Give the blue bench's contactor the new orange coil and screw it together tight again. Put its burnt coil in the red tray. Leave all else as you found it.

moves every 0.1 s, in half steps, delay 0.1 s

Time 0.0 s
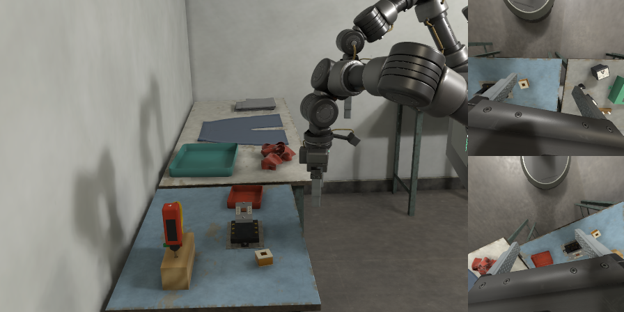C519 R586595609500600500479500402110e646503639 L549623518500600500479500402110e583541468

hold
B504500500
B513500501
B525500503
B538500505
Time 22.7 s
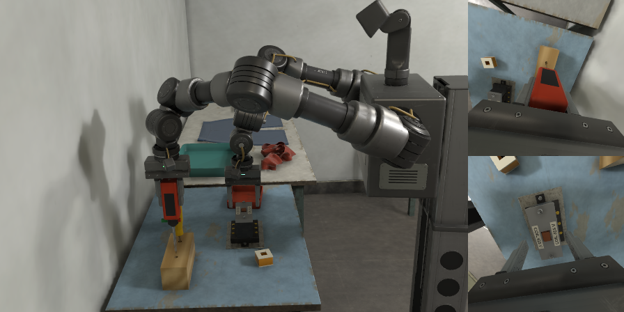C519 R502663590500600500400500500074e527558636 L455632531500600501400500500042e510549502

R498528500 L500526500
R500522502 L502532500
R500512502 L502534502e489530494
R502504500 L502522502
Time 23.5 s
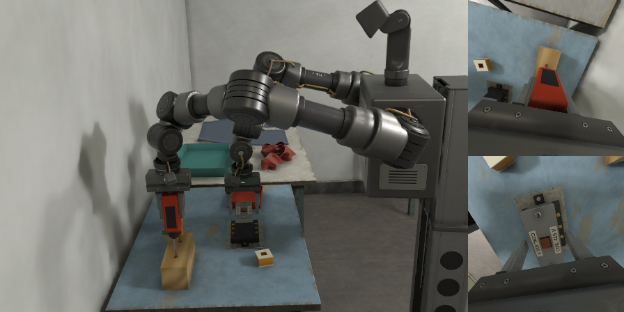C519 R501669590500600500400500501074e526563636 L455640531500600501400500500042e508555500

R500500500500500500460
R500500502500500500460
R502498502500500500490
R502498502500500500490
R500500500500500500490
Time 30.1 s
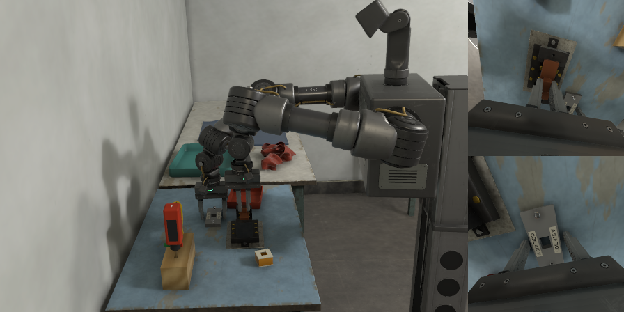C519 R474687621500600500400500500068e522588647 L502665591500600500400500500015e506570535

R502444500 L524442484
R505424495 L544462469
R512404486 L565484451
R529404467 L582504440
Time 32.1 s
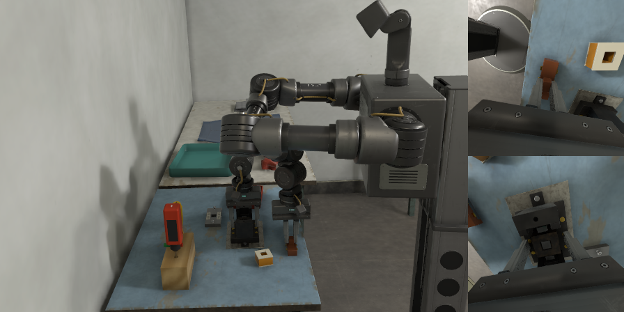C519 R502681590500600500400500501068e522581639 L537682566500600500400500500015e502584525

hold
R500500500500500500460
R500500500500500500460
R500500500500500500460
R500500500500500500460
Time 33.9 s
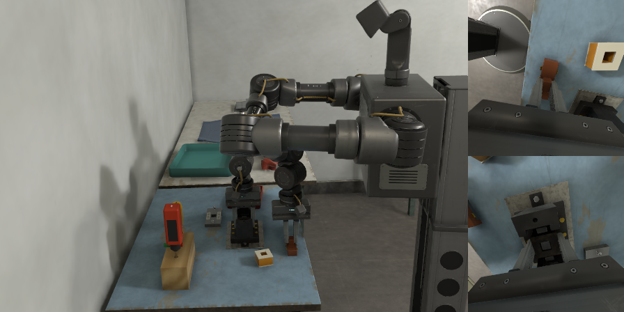C519 R501681590500600500400500501044e522581639 L537682566500600500400500500015e502584525

L500500500
R500498500 L500496500
R500490500 L500488500
R500478500 L500474500
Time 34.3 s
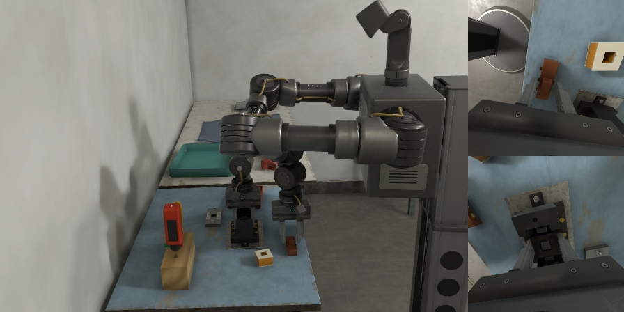C519 R501681590500600500400500500044e522581639 L537682566500600500400500500036e502584525

R502462500 L500452500
R502448500 L500432498
R502430500 L490420489500498500500
R501420504 L476422477500492500534
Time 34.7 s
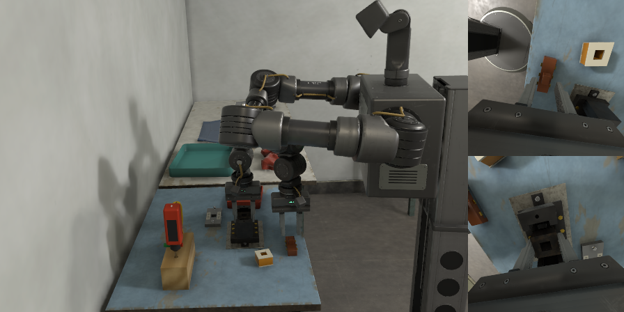C519 R502675590500600500400500500044e523577640 L537674566500600500400500500036e503577524

R499418520 L453446459500484500500
R501428542 L434478444500478500500
R500448575 L422506433500476500500e504500400
R502472599 L425526437500476500500e504518410
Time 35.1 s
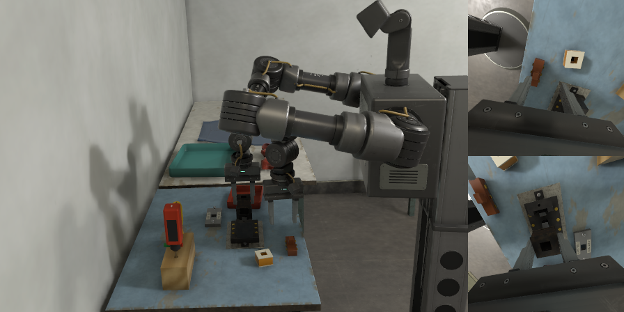C519 R502659594500600500400500500044e525566645 L529663559500600500400500491063e504567510

R502488613e522478598 L441548451498480500500
R502494615 L460566466498486500500
R502500613 L479560483
R502506613 L491544493
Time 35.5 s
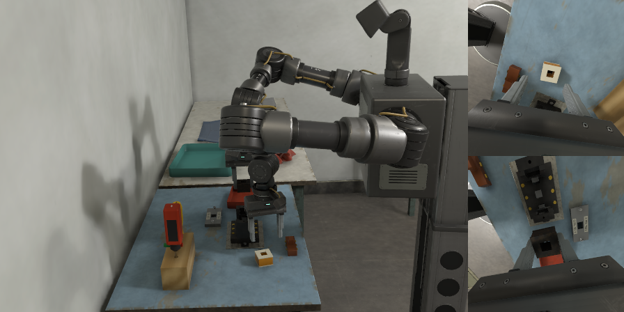C519 R502656614500600500400500500044e529561664 L517671549501600500403500477070e504573497

R504514611 L498522500
R504520613
R503528609
R502538603 L502498500
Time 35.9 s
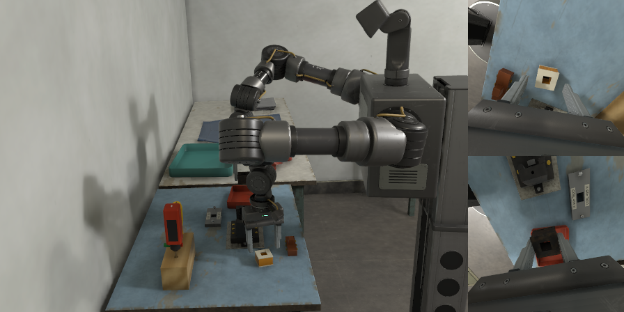C519 R502658636500600500400500500044e535563681 L515677548500600500403500477070e503578496

R501556583
R502570561
R501566532e500538514
R500546512
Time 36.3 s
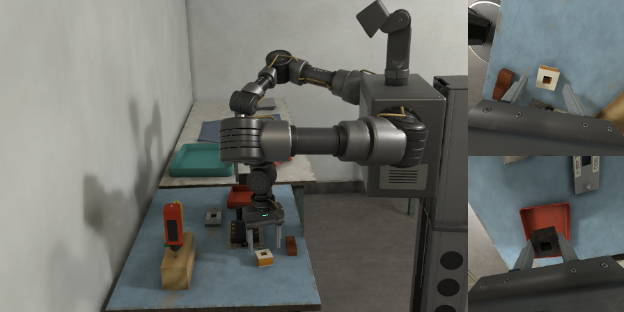C519 R503669653501600500400501500044e539570692 L516677548500600500403500477070e503578496

R498522500500498502500
hold
hold
hold
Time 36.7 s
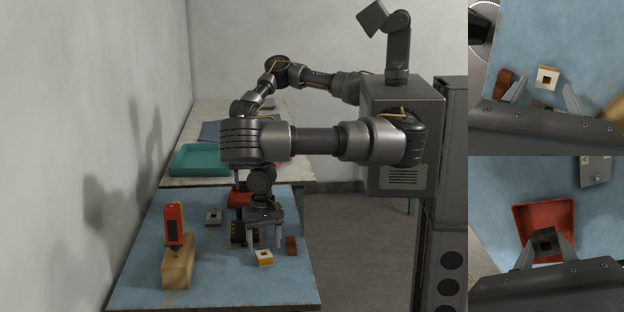C519 R503675655500600500400500500044e539573692 L515677548500600500403500477070e503578496

hold
R500514500 L500514498
R500528500 L499528496
R502540500 L499538496
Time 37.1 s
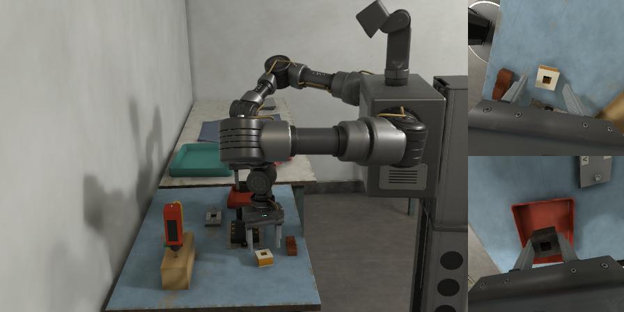C519 R503676655500600500400500500044e539574692 L515677548500600500403500477070e503579496

R500540500 L500540498
R500536500 L500532500
R500526500 L502524500
R502514500
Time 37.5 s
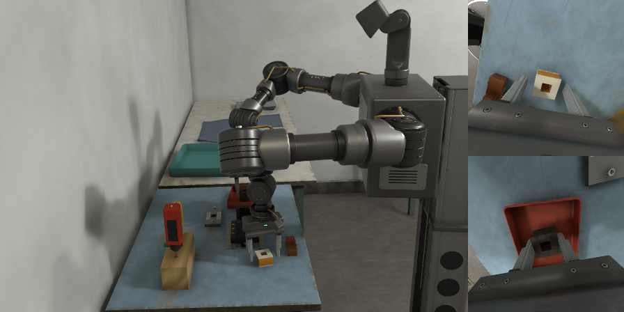C519 R502684655500600500400500500044e537579692 L515685547500600500403500477070e503585497

hold
hold
R500500500500502500518 L500500500500498500460
L500500500500498500460
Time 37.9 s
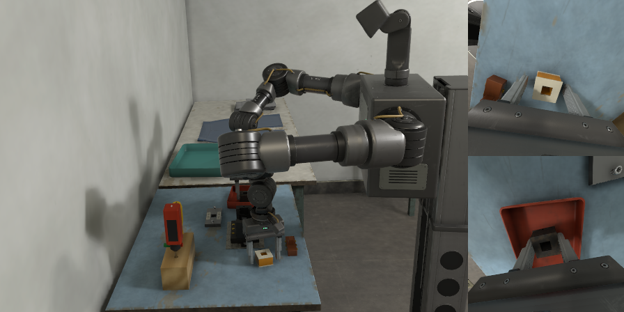C519 R503685655500600500400500500044e537581691 L515686547500600500403500477070e503586497

L500500500500500500460
L500500500500500500460
L500500500500500500490
L500500500500500500490
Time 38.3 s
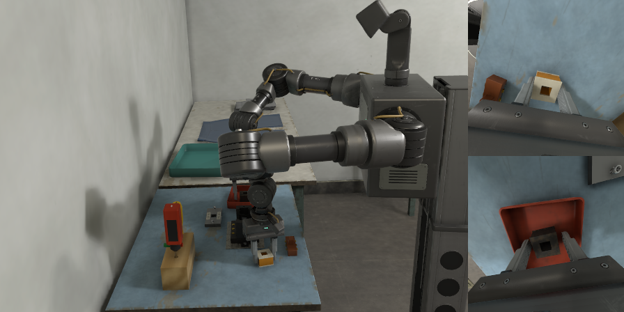C519 R503685655500600500400500501062e537581691 L515686547500600500403500476043e503586497

L500500500500500500490
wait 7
L500500498
hold
hold
hold
R500488500 L500472500
R502474500 L500440502e504448497
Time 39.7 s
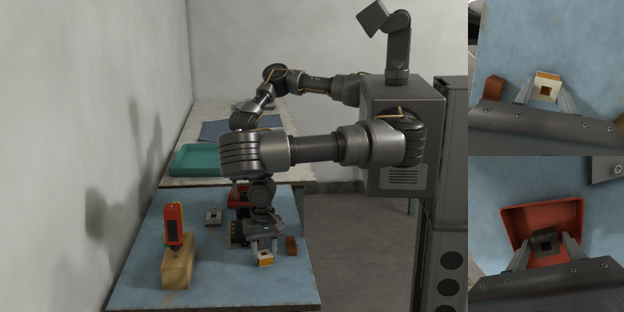C519 R503685655500600500400500500062e537581691 L515686547500600500403500476043e503586496

R502448500 L497408507502502500500e507420495
R500430498 L498396512
R487414484 L491396532500506500500
R472416466500500500512 L484408551498508500500
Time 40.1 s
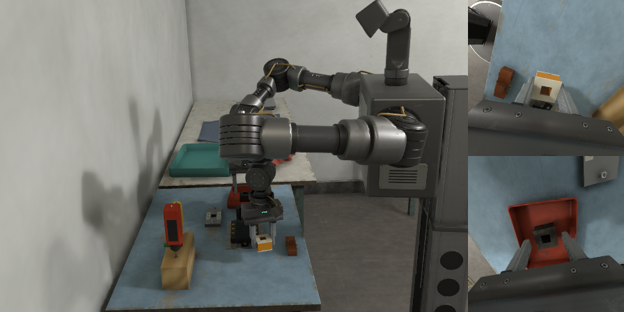C519 R502677655500600500400500500062e538575692 L515671548500600500403500477043e504574495

R450440441 L476430575498512500500
R435472421 L470454592500514500500
R427492410 L465476601500516500500e500484589
R422498407 L464490603500516500500e503492597
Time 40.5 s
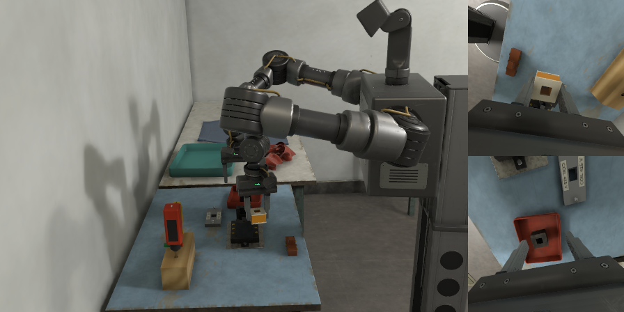C519 R494665645500600500400500500074e534568683 L511657561500600499401500484043e505563506

R424504407 L466500605500518500500e506500600
R429514412 L468510602502518502500e508510598
R445544432 L475530585502514502500
R462574453 L482550564500510502500
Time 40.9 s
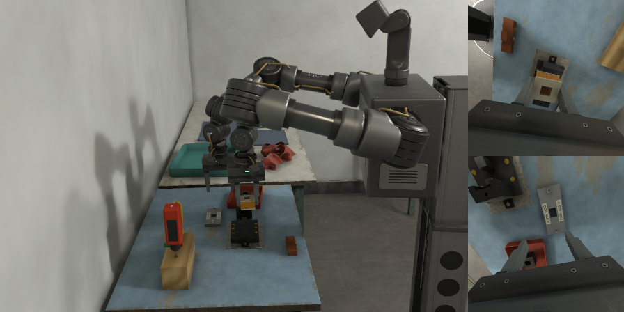C519 R479665627500600500400500500074e525572660 L504657582501600499400501496043e506563526

R480580479 L489562534
R493564493 L494560513
R498534502 L500546502502500500500
R502512500 L502530500
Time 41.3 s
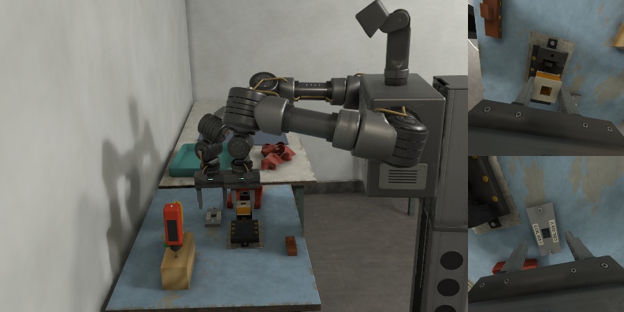C519 R474679621500600500400500501074e523583649 L501667590500600499400500500043e506571536

L502514498
hold
hold
hold
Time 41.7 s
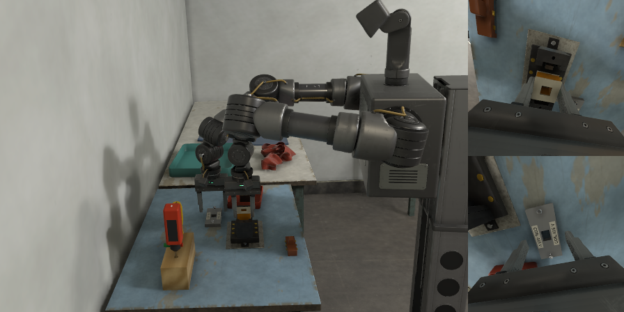C519 R474681621500600500400500500074e523584649 L501672590500600500400500500043e505575536

hold
R500510498 L500506500
R500522498 L500514500
R500532498 L502522500
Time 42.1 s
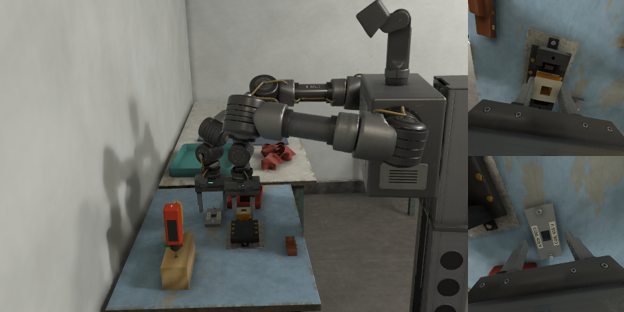C519 R474682621500600500400500500074e523584649 L501672590500600500400500500043e505575536

R500532500 L502526500
R500526500 L502530500
R500514500500500500460 L500530500
R500506500500500500460 L500524500
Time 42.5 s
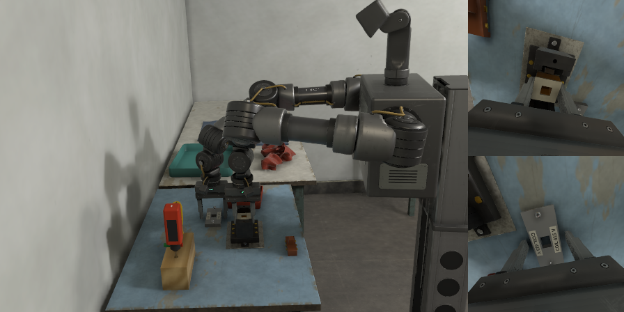C519 R474687621500600500400500500074e522589648 L501678590500600500400500500043e505579536

R502502500500500500460 L500518500
R502500500500500500460
R502498500500500500490 L502504500
R500500500500500500490
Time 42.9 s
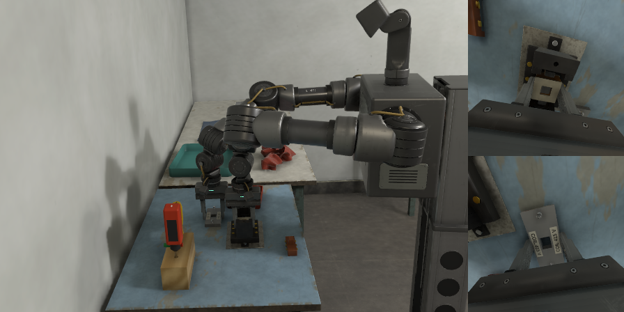C519 R474688620500600500400500500053e522589648 L501681590500600500400500500043e505582537

R500500500500500500490
hold
hold
hold
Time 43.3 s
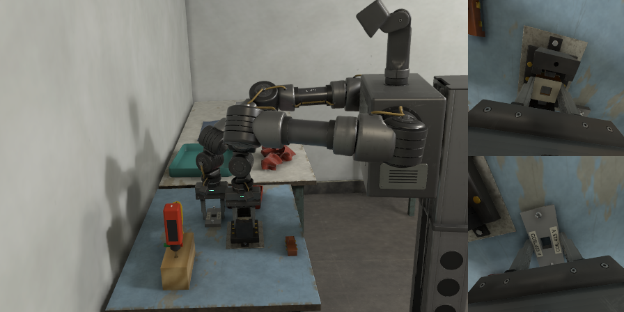C519 R474688620500600500400500500053e522589647 L501681590500600500400500500043e505582537

hold
L500504500500500500521
Le503494506
hold
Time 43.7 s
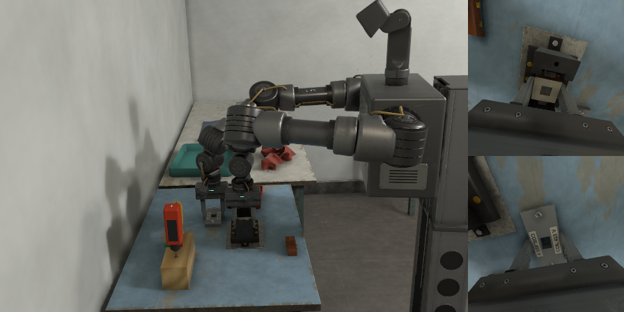C519 R474688620500600500400500500053e522589648 L501681590500600500400500500053e505582537

hold
R500498498 L500488500
R503498495 L500472498
R505494495 L500446500
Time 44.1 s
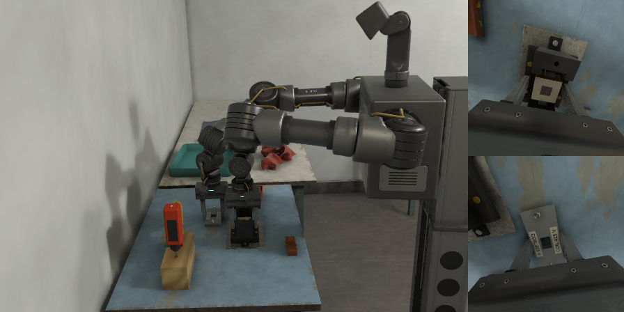C519 R474688620500600500400500500053e522590648 L501680590500600500400500500064e505581537

R504490497 L500418500
R502478500 L509406494
R502460500 L524412484
R500434500 L548440468498500500478
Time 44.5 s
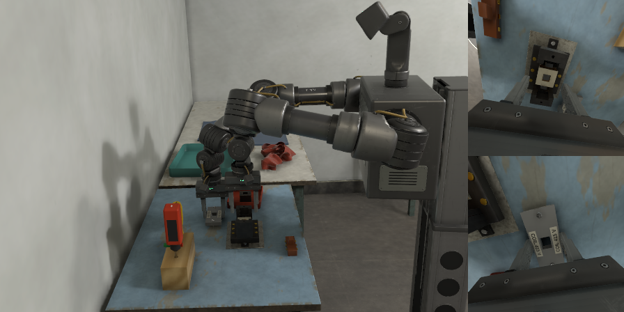C519 R475685620500600500400500500053e522588648 L502665590500600500400500500064e506571535

R498410498 L569474452e496474460
R495400497 L586502440e491492457
R491402493 L591514435e492500461
R489420492 L593520434
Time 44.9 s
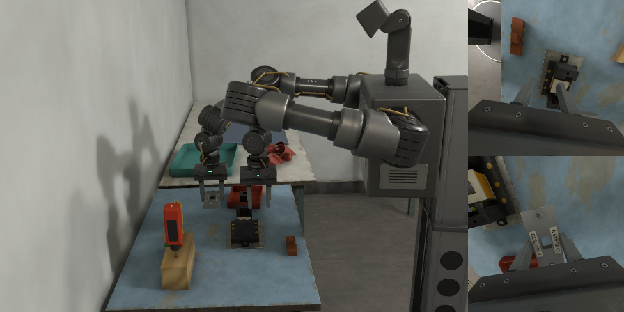C519 R474668620500600500400500500053e523577650 L516660580499600500400499500042e505565527

R484444490 L591522437500498498500
R487468494 L582538442
R493488497 L564558455
L542566471
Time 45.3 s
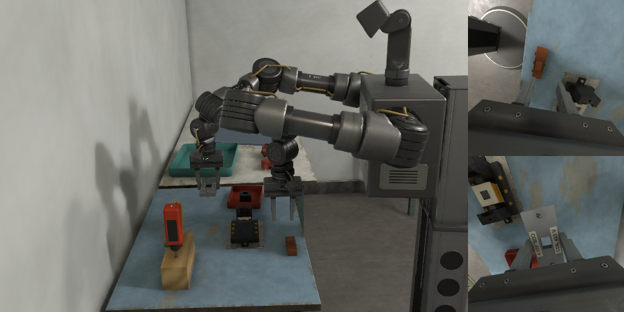C519 R472658618500600500400500500053e524570646 L533666568500600500400500499042e504568523

L522558486
R500500502498500500500 L507536495500500500500
L502516500
hold
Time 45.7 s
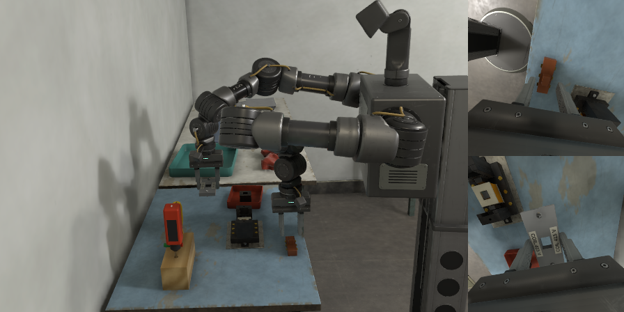C519 R472658618500600500400500500053e524569646 L537676565500600500400500499042e503579524

hold
R500500500
L500502500
L498514500
L498528502500502500500
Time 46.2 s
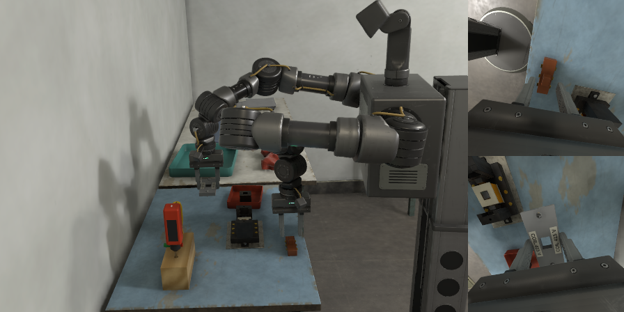C519 R472658618500600500400500500053e524569647 L537677565500600500400500499042e503580524

L498532502
L500526500
L500514500
L502506500
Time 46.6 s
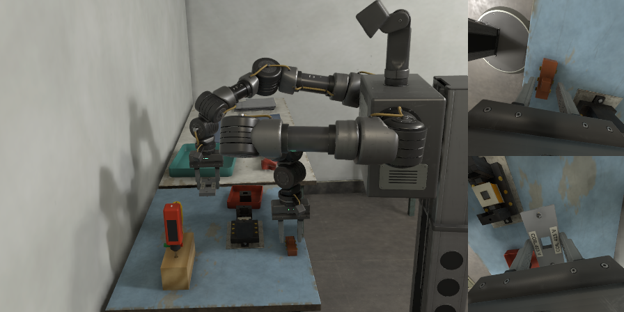C519 R472658618500600500400500500053e524569647 L536682566500600500400500500042e502585524

hold
L502500500500500500460
L500498500500500500460
L500500500500500500460e501492504
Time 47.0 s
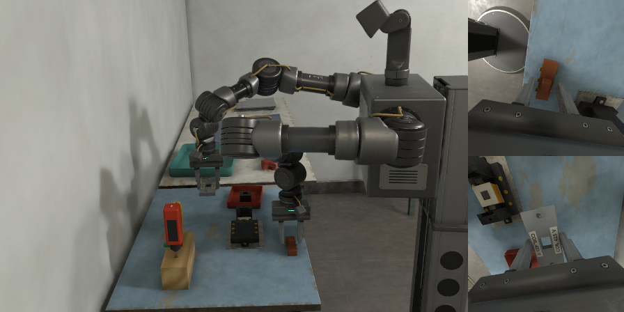C519 R472658618500600500400500500053e524569647 L537683566500600500400500500042e502586525

L500500500500500500465
hold
hold
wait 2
L500470500
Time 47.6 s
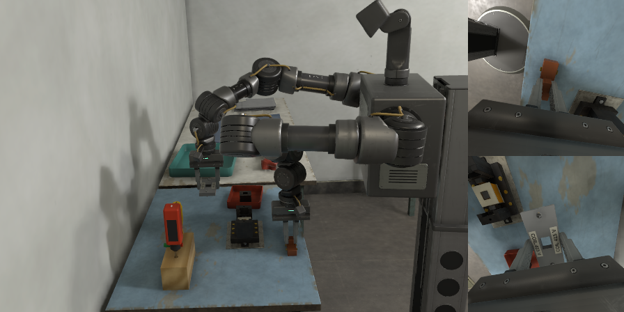C519 R472658618500600500400500500053e524569647 L537683566500600500400500500015e502584525

L498440500
L489412508
L478404516
L454416532
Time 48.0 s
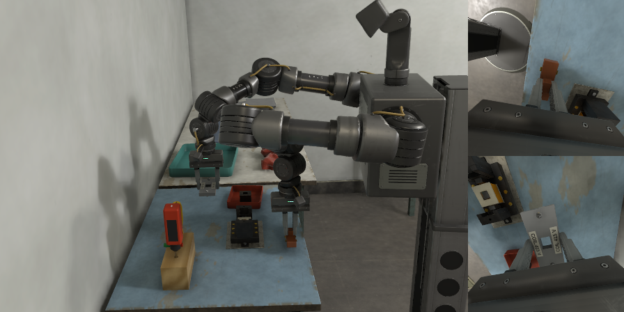C519 R472658618500600500400500500053e524569647 L536673566500600500400500500015e503576524

L433438547
L418462560e508470509
L411478565e508482525
L409484565e508490535
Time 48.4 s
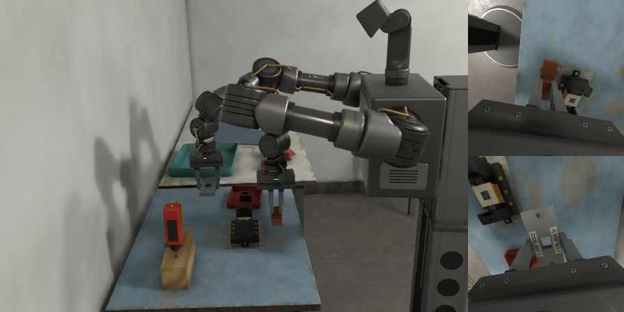C519 R472658618500600500400500500053e524569647 L524660574501600500400501500015e505565523

L411486563e508492539
L424488555
L438496544
L458506529500498502500
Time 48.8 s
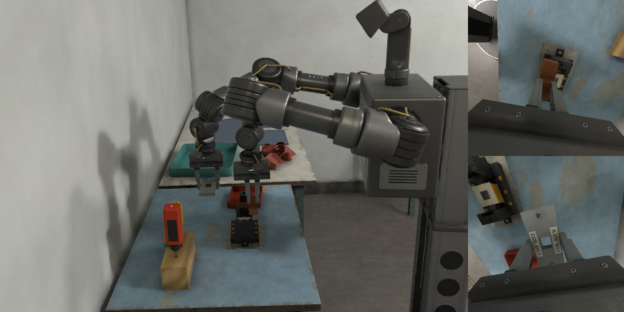C519 R472658618500600500400500500053e524569647 L507657586501600500400501500015e507563530

L478516516
L493522505
L498522500
hold
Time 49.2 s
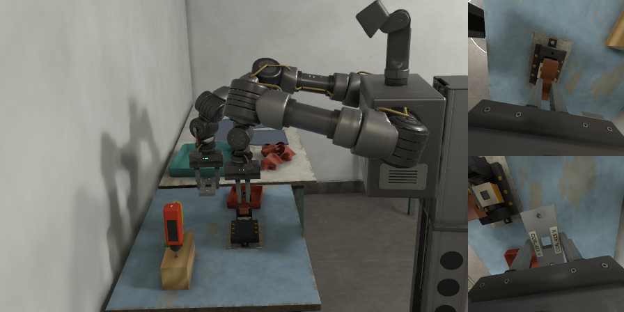C519 R472658618500600500400500500053e524569647 L502659591500600500400500499015e507566535

hold
hold
L502508500
L502518500
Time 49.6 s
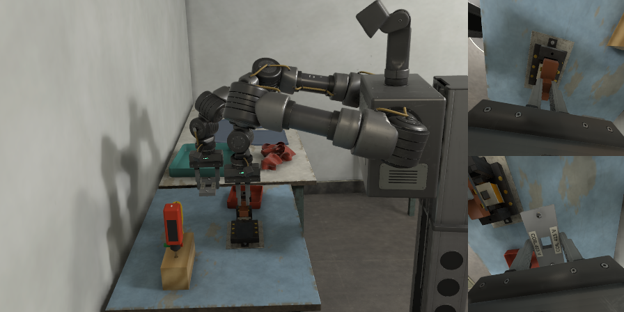C519 R472658618500600500400500500053e524569647 L501661591500600500400500499015e507567535

L502528500
L500530500
L502530500
L500524500
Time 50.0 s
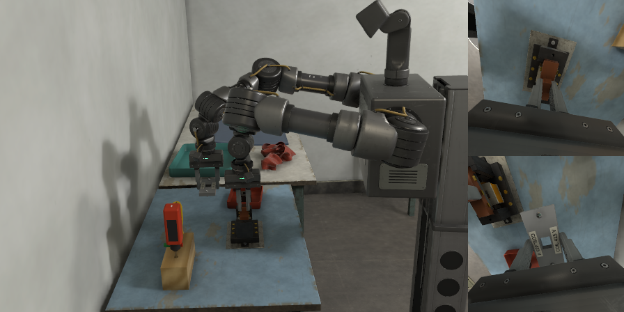C519 R472658618500600500400500500053e524569647 L502667590500600500400500499015e506570535

L500512500
hold
L502500500
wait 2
L500500500500500500521
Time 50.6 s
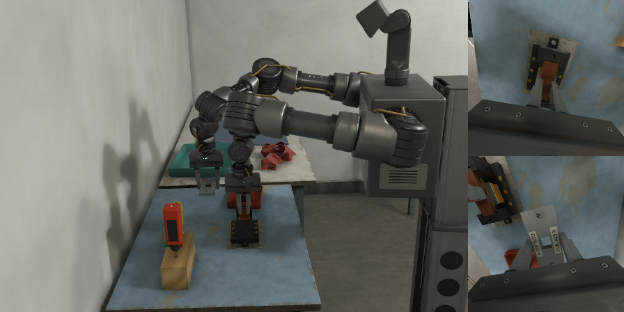C519 R472658618500600500400500500053e524569647 L501669590500600500400500500015e506573536

hold
hold
hold
hold
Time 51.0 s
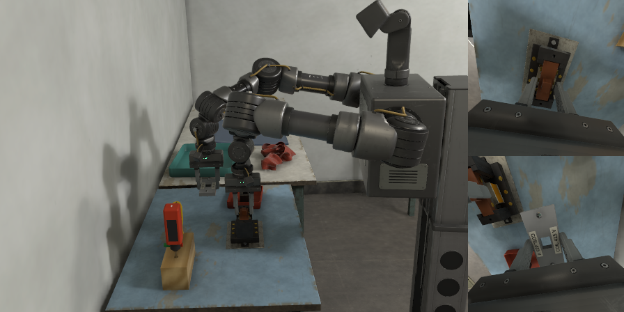C519 R472658618500600500400500500053e524569647 L501669590500600500400500499036e506573536

hold
L502486500
L502462500
L492436491
L480420475e507438467
L462424451500500500540
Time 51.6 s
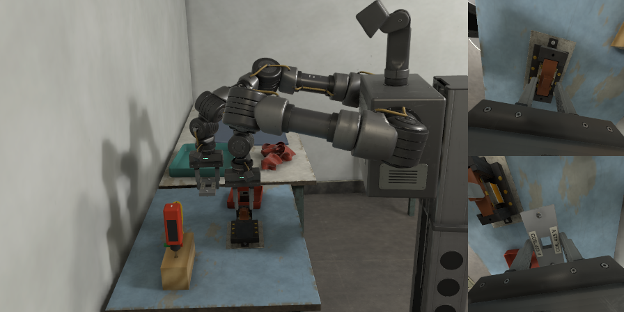C519 R472658618500600500400500500053e524569647 L501663590500600500400500500036e506569534

L448438431
L438450419
L434454415
R507498493 L434454417
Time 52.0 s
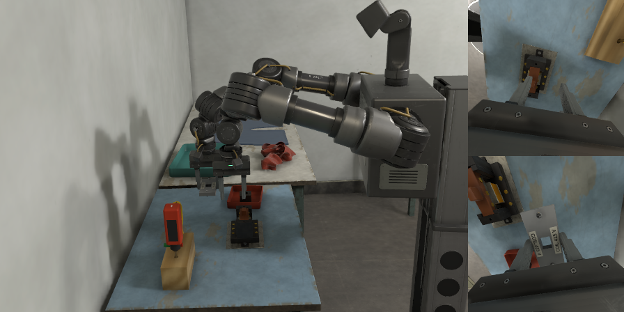C519 R472658618500600500400500500053e524570647 L492650578500600500400500500062e507559522

R520498483 L436454417e509468442
R539496465 L436454417e512466447
R560496446 L436454417
R576494429 L436454417
